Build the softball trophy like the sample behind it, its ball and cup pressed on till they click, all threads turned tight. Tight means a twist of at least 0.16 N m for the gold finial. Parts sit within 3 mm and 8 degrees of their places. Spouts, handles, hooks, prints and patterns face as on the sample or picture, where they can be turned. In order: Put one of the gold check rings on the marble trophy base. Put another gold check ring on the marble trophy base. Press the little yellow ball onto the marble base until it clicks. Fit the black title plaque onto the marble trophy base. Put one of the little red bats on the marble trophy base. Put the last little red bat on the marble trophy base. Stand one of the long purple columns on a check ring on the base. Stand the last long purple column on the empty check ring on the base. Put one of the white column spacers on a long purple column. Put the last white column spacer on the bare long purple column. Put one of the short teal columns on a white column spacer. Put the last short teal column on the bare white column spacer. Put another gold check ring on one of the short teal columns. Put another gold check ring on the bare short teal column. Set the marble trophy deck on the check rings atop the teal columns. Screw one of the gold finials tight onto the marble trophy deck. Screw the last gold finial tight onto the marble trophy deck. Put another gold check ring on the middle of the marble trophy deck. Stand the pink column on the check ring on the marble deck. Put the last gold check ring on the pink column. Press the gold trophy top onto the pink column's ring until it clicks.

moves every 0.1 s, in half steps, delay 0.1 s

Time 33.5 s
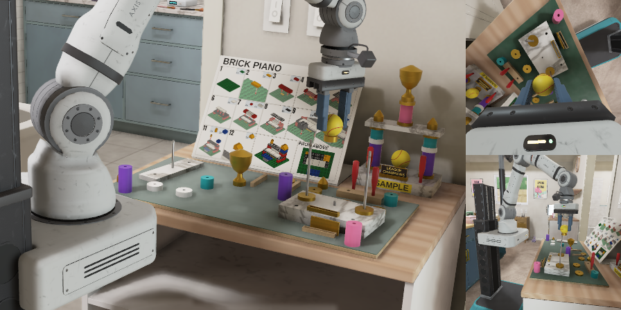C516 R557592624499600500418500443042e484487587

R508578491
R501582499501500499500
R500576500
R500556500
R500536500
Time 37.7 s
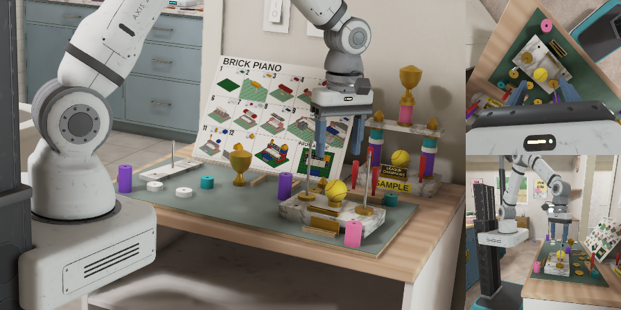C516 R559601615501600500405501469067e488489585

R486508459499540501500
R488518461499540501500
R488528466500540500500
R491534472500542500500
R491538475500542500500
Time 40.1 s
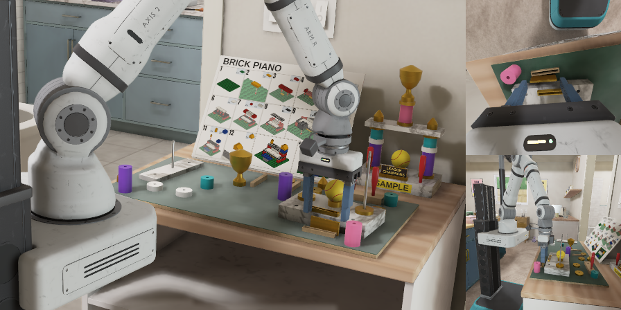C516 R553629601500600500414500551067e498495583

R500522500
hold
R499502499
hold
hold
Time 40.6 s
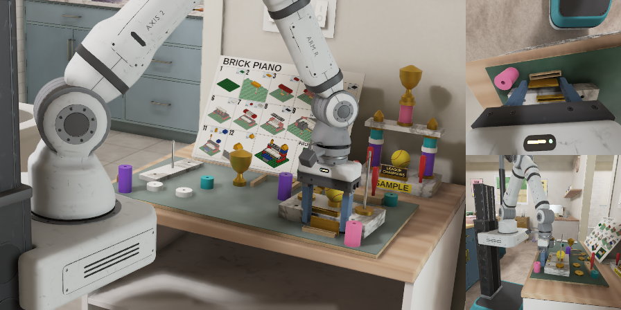C516 R553633600500600500414500551067e501498584

hold
R500500500500500500486
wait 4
R500500500500500500494
hold
hold
R500486500
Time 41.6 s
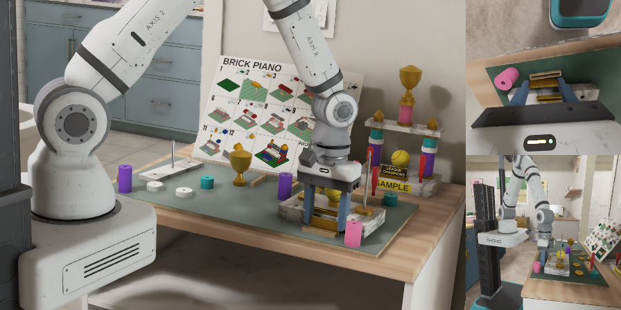C516 R553633600500600500414500551058e502498584

R500470500
R500448500
R500436500500502500500
R500442500500514500500
R500458500500528500500
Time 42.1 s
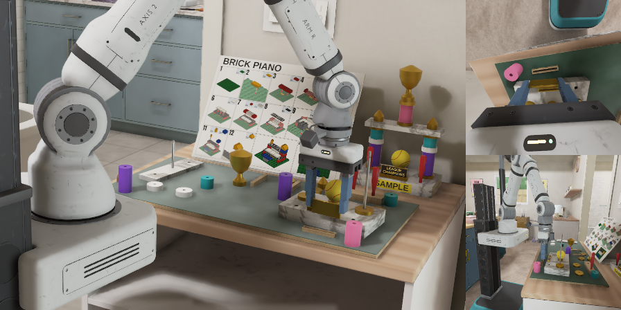C516 R553622601500600500415500552058e496493582

R501472501501548501500
R500480503501562501500
R499484501500570500500
R499486501500570500500
R500486503501572501500
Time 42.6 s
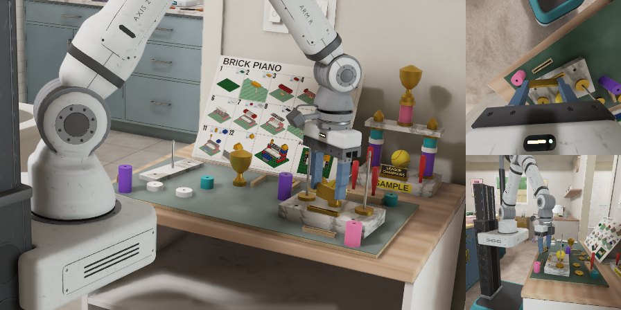C516 R553616601500600500449500586058e492490581

R500486503501572501500
R500486503500572500500
R500486506500572500500
R499486507501572501500
R500488508501572501500
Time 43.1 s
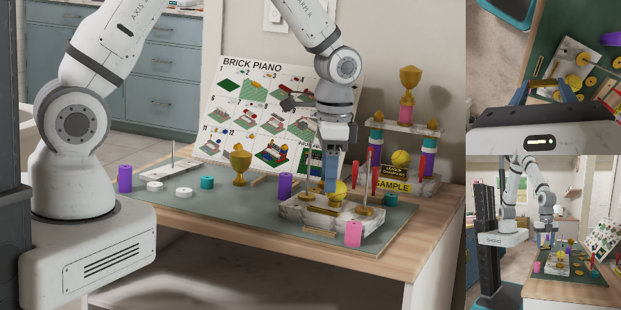C516 R553613602500600500509500600058e490489580

R499490510500572500500
R500494511500572500500
R499498513500572500500
R499502513501572501500
R499506513501572501500
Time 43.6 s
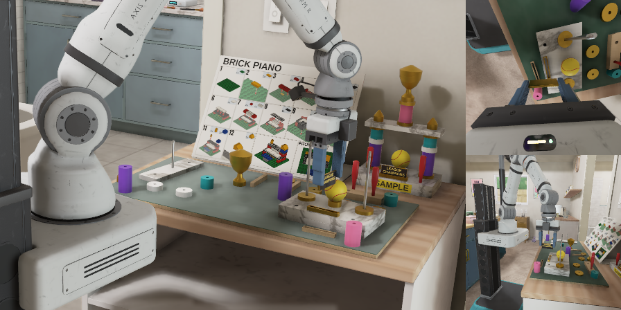C516 R553611605500600500566500575058e489488581

R500508511500572500500
R500510508500572500500
R500510508500572500500
R500512506500572500500
R500512506500572500500
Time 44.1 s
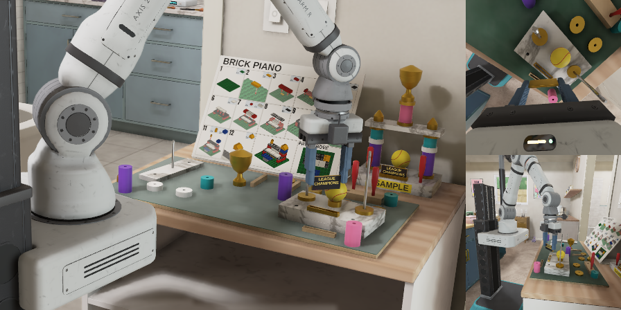C516 R553613607500600500598500522058e490489583

R499514504503572500500
R499514504503572500500
R500516503500566500500
R500518503500558500500
R501518501500542500500
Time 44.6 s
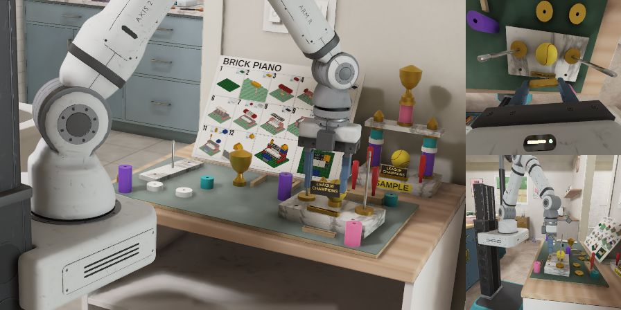C516 R553617608500600500593500463058e492491584

R500514500500524500500
R500508500500510500500
hold
hold
hold
hold
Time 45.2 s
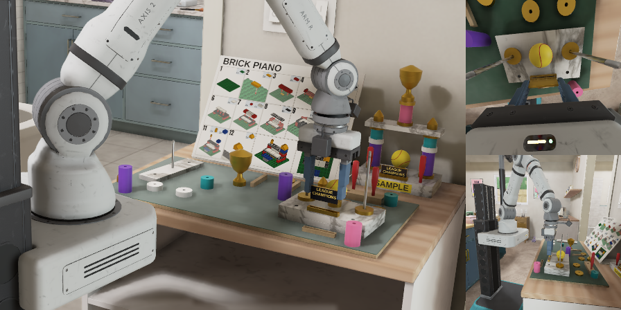C516 R553620608500600500586500448058e494492585

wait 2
R500504500503500491500
R501510499507500481500
R499512499508500477500
R499512499506500479500
R499510499505500486500
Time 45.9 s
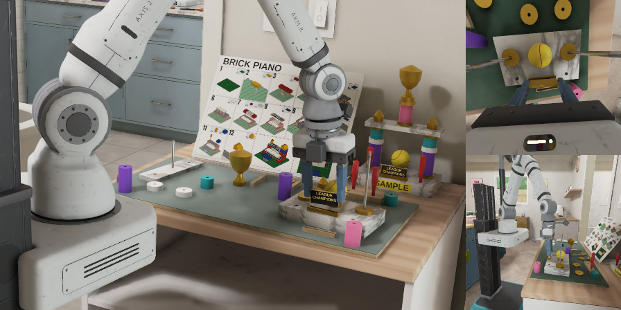C516 R553622608512599504585492448058e492491584

R499510499
hold
hold
R499502499
R497502497
R497504497496500502500
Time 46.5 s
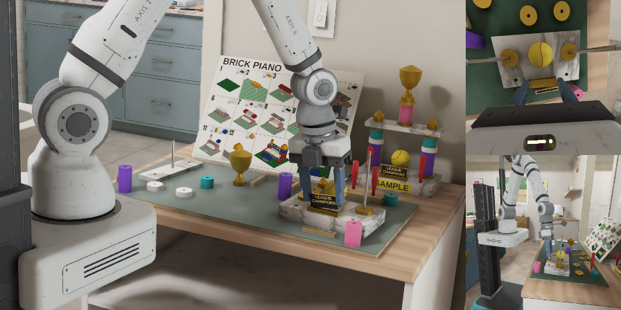C516 R553623608516598506585489448058e491490584

R497504497493500504500
R496504502487500507500
R497504503486502512500
R497504503489500514500
R501508501496500516500
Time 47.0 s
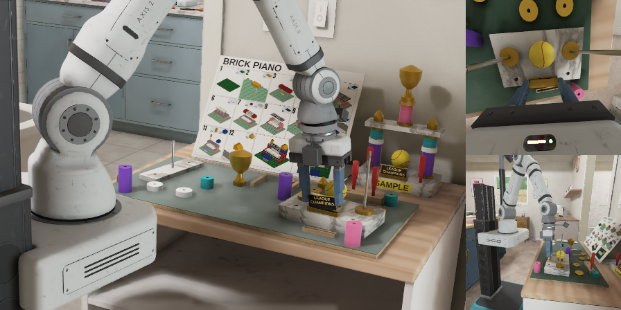C516 R552624608512599499585490448058e492492586

R503510500502500516500
R504510501506500514500
hold
R503502500
R501500501501500499500
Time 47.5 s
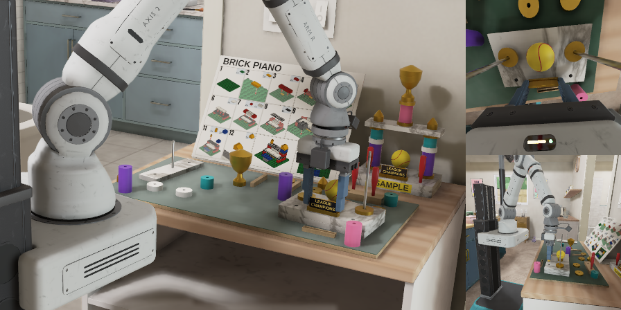C516 R553626608499600499586500448058e497495586

hold
hold
R501500501500500500511
hold
hold
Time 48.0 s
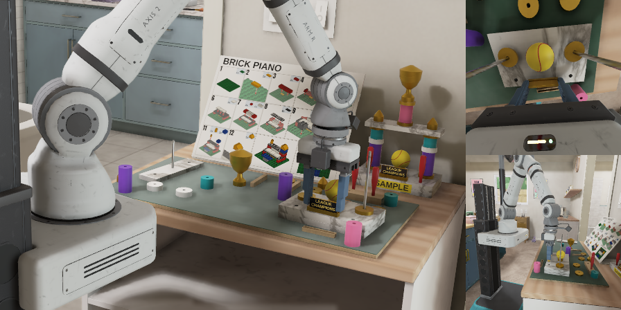C516 R553626608499600500586500448058e497495586

hold
hold
hold
hold
hold
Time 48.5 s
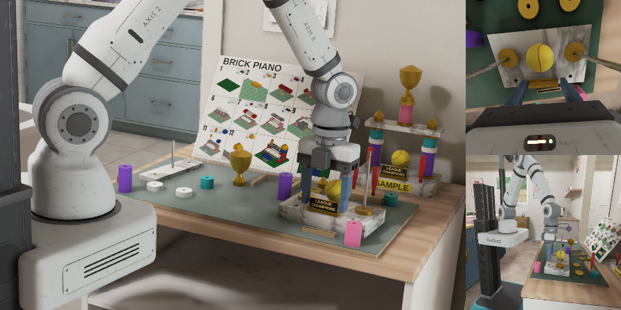C516 R553626608500600500586500448069e497495586

hold
hold
R500486500
R500466500
R500434500
R501410501
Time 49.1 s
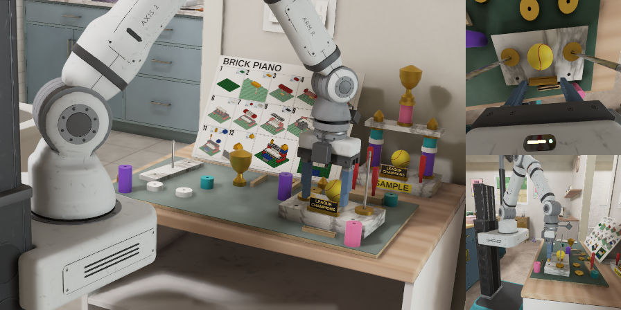C516 R553622608500600500586500448069e496494586

R509396511
R516396524
R529412539
R541434553
R554460568
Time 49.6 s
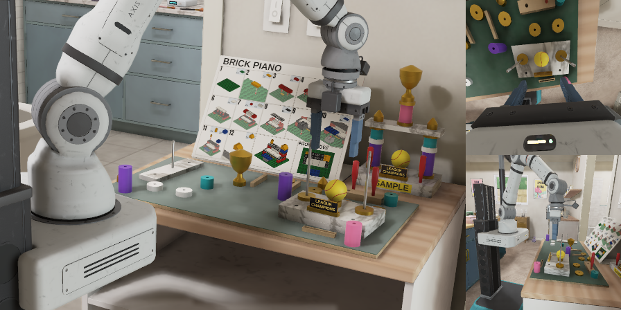C516 R558598614500600500585500448069e486487583

R566482582500498500500
R570506589
R572526590
R569544587
R563554582
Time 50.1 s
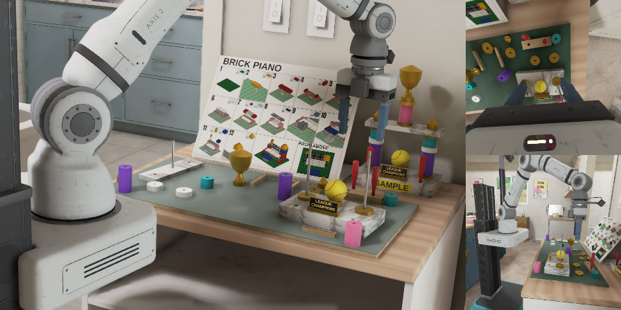C516 R574597634500600499586500449069e497498594

R553558566
R541556550
R525544529
R512530514
R504514504
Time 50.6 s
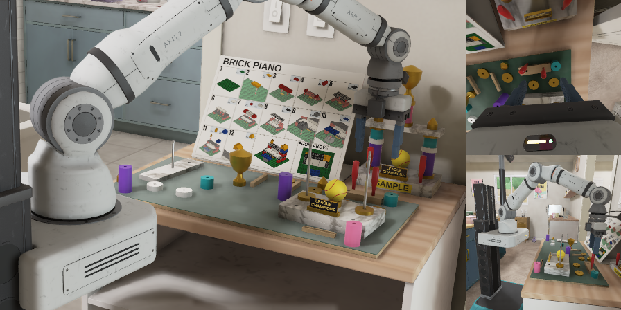C516 R585610648500600499586500449069e510515604

hold
hold
hold
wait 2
R500500500500500500460
R500500500500500500460
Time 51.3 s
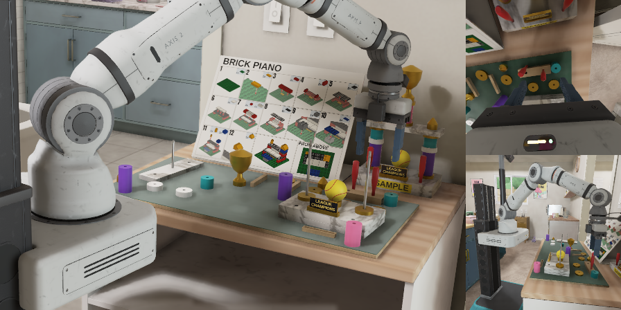C516 R585611648500600500586500449069e510516605

R500500500500500500460
R500500500500500500468
hold
hold
hold
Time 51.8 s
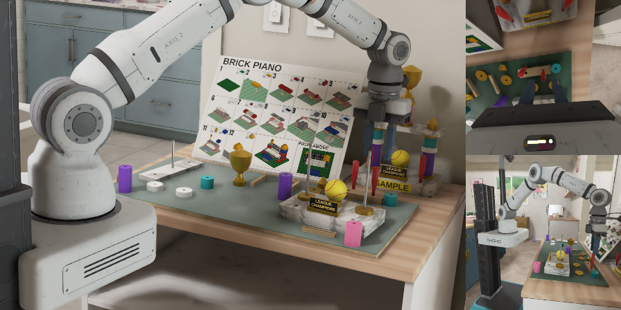C516 R585612648500600500586500449029e511517605

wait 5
R499512499
R499528499
R499544499
R501548499
R501540499
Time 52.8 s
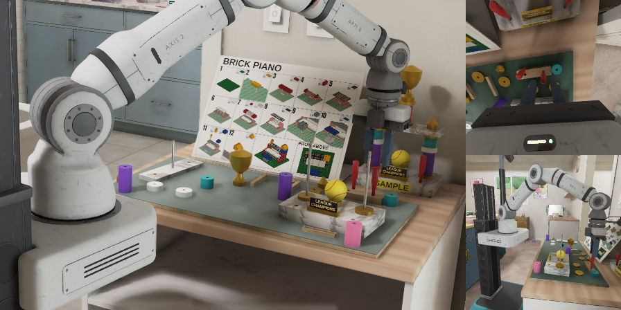C516 R585616648500600500586500449028e512518606

R500526500
R500510500
hold
hold
R500500500500500500481
hold
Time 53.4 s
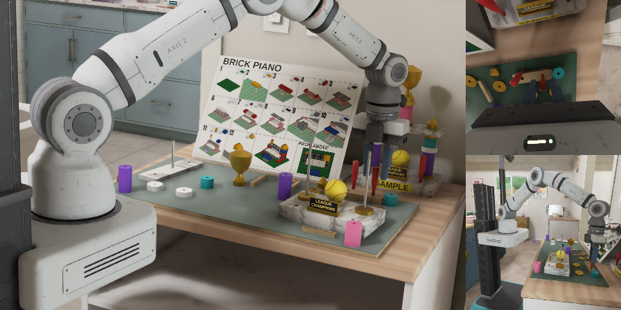C516 R585623648500600500586500449028e513521606

hold
hold
hold
hold
R499498499500500500496
hold
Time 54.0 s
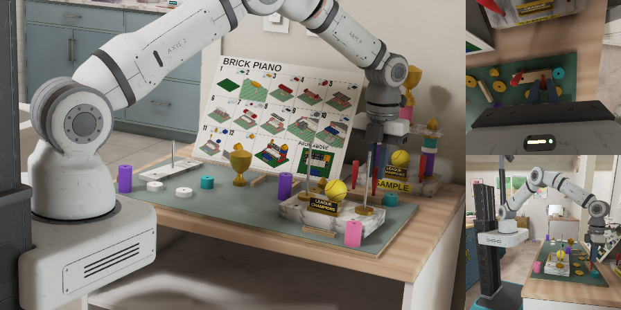C516 R585623648500600500586500449013e513521606

hold
R500500500500500500504
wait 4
R500486500
R500470500
R497444497
R491424495
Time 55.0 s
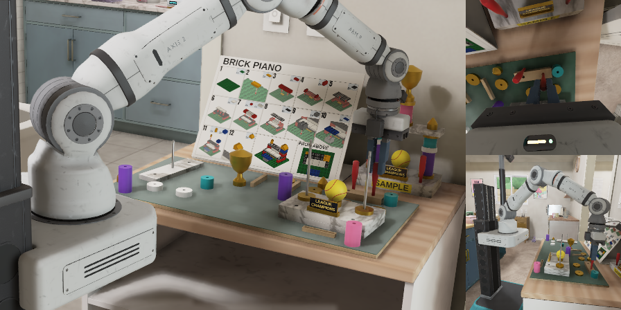C516 R585619648500600500586500449013e512520606

R477412484
R462410473
R444418461
R431428451
R421446444
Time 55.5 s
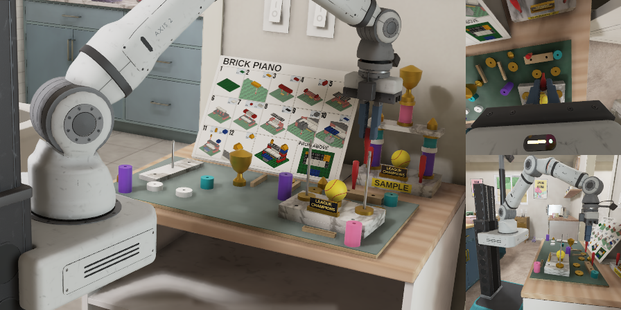C516 R576598642500600500586500449013e503505600

R415460442
R412478439
R409492436
R413514440
R422532446
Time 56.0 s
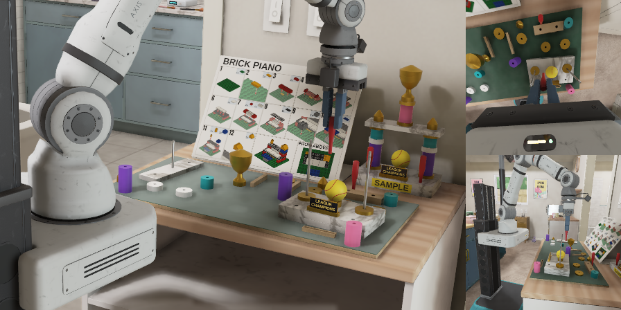C516 R555591627500600500586500449013e484488588

R435554455
R451566465500502500500
R467572477
R483566486
R493550493
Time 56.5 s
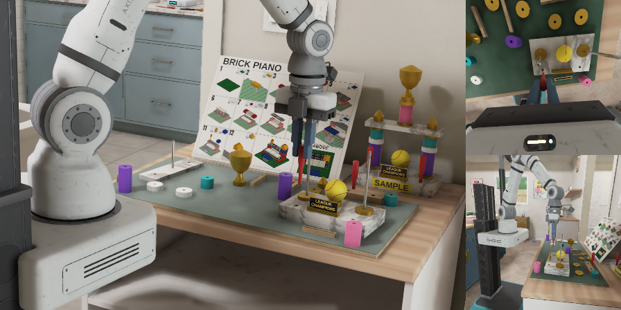C516 R541606618500600500586500448013e479484585

R499532499
hold
R500504500
hold
hold
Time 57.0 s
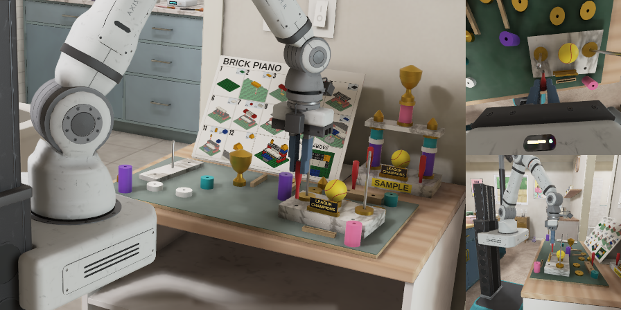C516 R541612617500600500586500448013e482486586

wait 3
R500502500
R500508500
R499512499
R499512499
R500512500
R500512500
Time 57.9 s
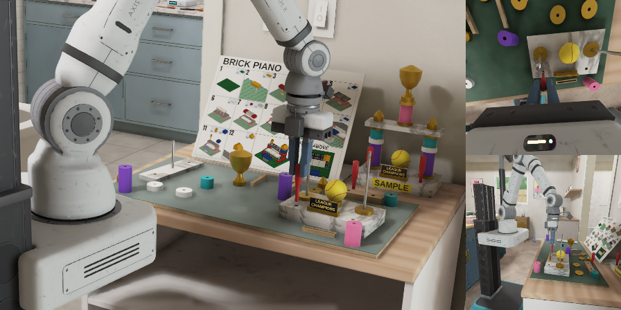C516 R541613617500600500586500448013e483487587

R500512500
R500510500
R500510500
R500512500
R500512500
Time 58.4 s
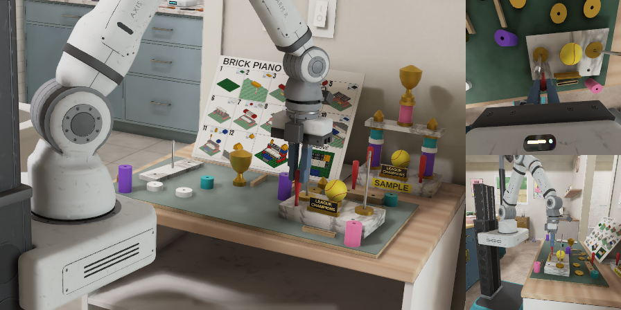C516 R541616617500600500586500448013e485488588

R500512500
R500512500
R500510500
hold
hold
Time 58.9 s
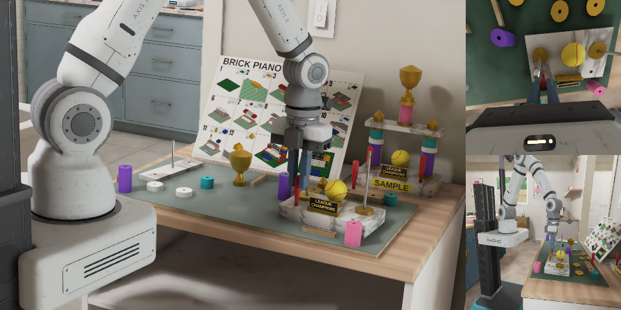C516 R541619617500600500586500448013e487489589

R500500500
hold
hold
hold
R500500500500500500511
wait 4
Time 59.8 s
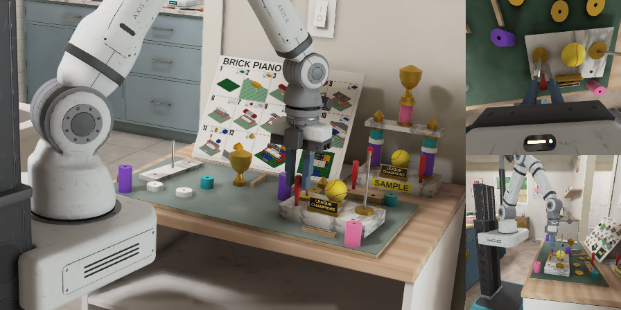C516 R541619617500600500586500448024e487489589

hold
R500488500500500500504
R499474499
R499446499
R500424500
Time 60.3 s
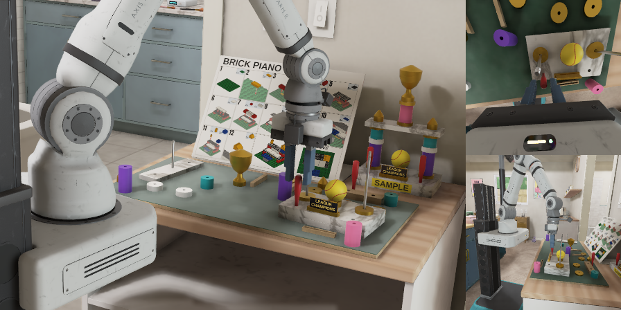C516 R541616617500600500586500448028e485488588

R506414505500498500500
R510422512500494500500
R522436526500486500500
R535450541499480501500
R550468558499472501500
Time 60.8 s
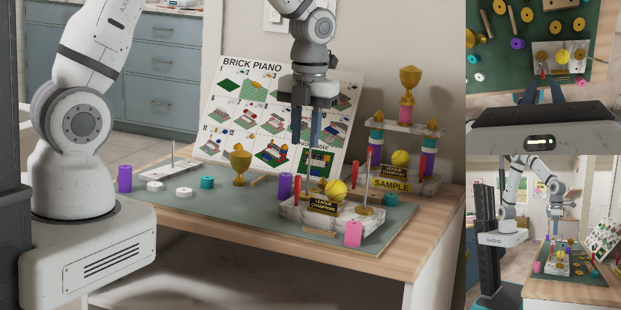C516 R544597621501600500589499454028e477483584

R561484572500466500500
R567502580500462500500
R569512582500462500500
R570524580500462500500
R567532577503462500500
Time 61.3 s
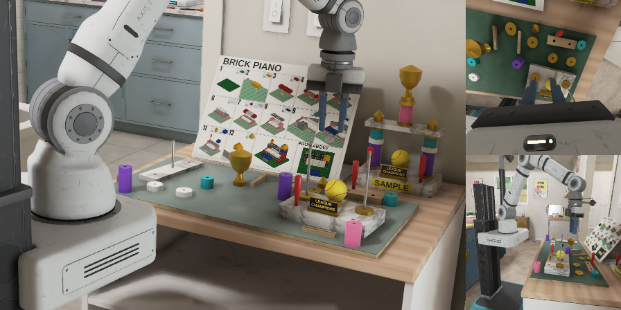C516 R560595639500600499598500482028e488492594

R563542573503464500500
R559548569501466499500
R547550555500476497500
R536548540501484499500
R520538522
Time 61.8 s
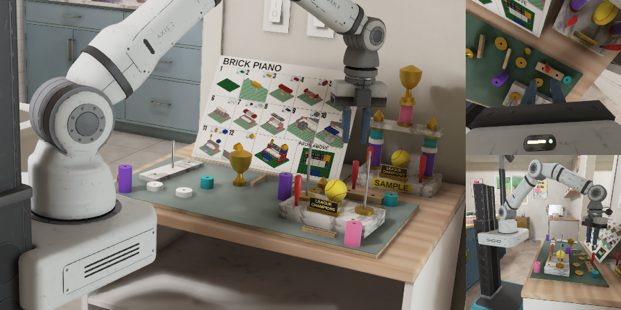C516 R574607656500600500600500509028e502509607

R510526510
R502512504
R500504500
hold
hold
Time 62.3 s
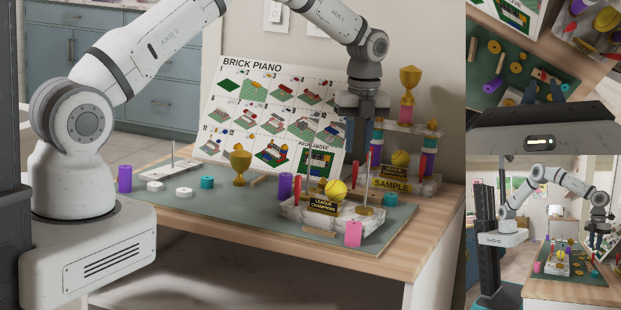C516 R576612658500600500599500511028e506514609

hold
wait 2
R500512500
R500528500
R500544500
R500548500
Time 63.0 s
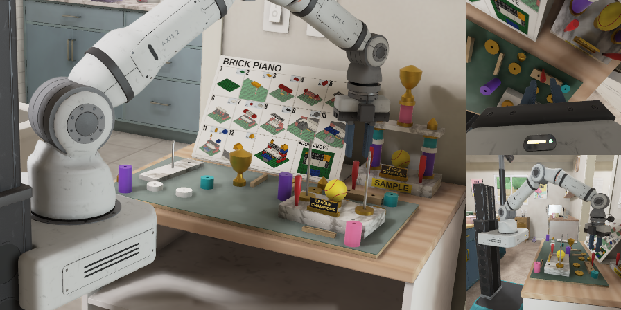C516 R576615658500600500599500511028e506515610

R499540499
R499526499
R500510500
hold
hold
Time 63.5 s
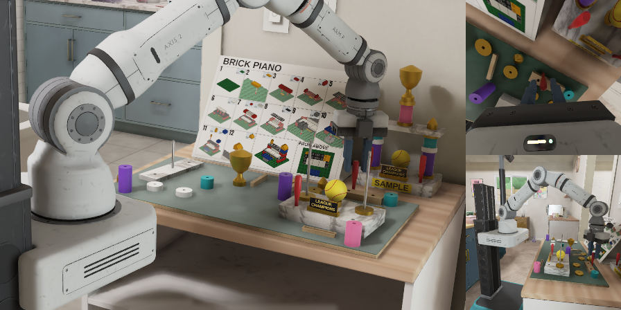C516 R576623658500600500599500511028e508519611

hold
R500500500500500500481
hold
hold
hold
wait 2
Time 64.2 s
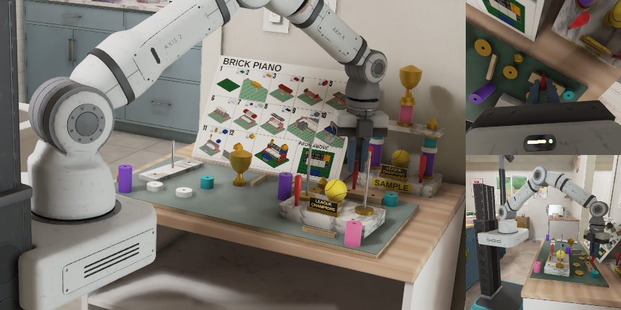C516 R576623658500600500599500511013e508519611

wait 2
R499486499
R499472499
R498454496
R498444490
R495432470
R491428448
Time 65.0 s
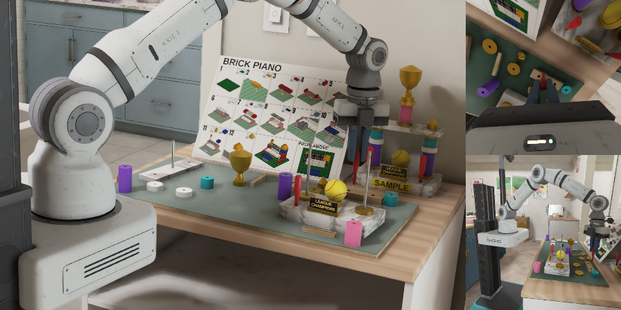C516 R576615657500600500599500511013e506515609

R488426425
R486432413
R485438406
R485444403
R483452399497500500500
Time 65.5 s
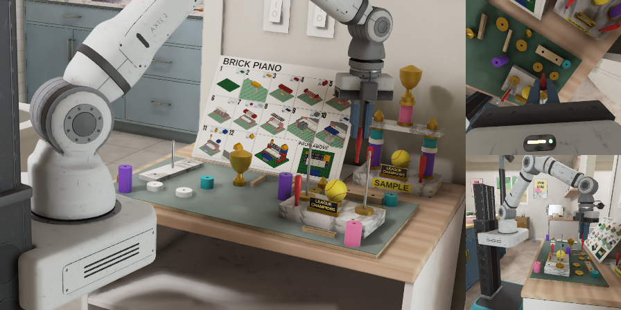C516 R573598639500600501599500511013e498500597

R483462396
R483478396
R484494400
R488514414
R490532432
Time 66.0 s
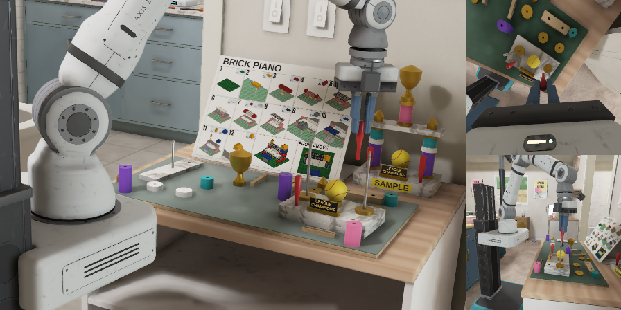C516 R569590613500600500599500511013e490489583

R493556452
R495574468
R498578482
R498570493
R500552500
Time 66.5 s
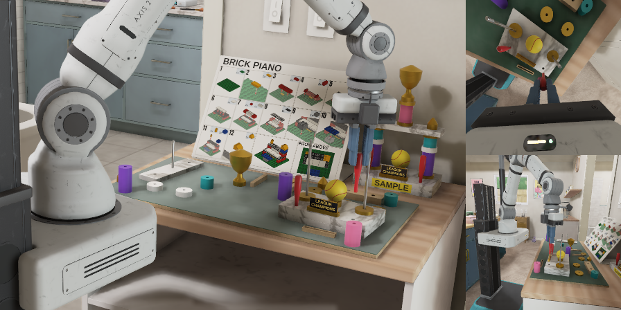C516 R567604602500600500599500512013e494491580

R500534500
R500514500
hold
hold
hold
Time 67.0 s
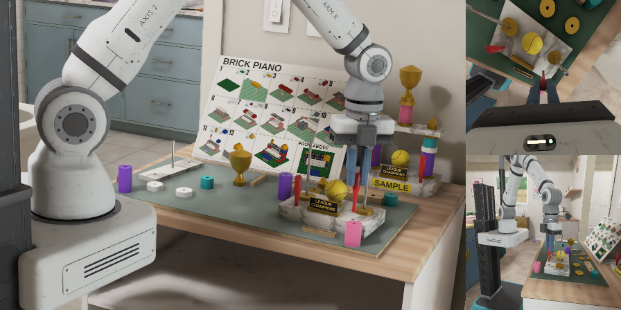C516 R567611602500600500599500512013e497494581

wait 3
R500502500
R501506499500502500500
R500512497
R500512497
R500512500
R500512500
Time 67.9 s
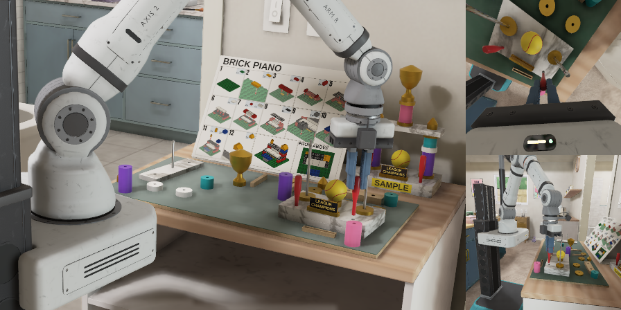C516 R567613601500600500599500511013e498494581

R500512500
R500512500
R500512500
R500514500
R500512500
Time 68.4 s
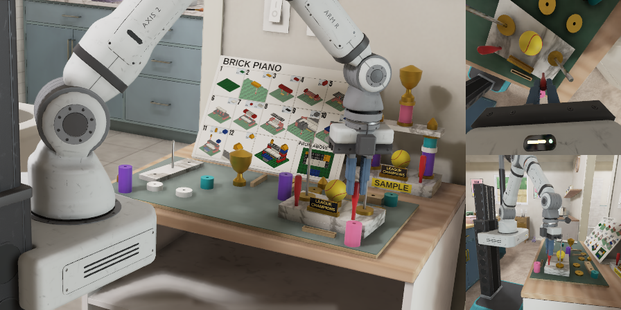C516 R567616601500600500599500511013e500495581

R500510500
R500512500
R500510500
hold
hold
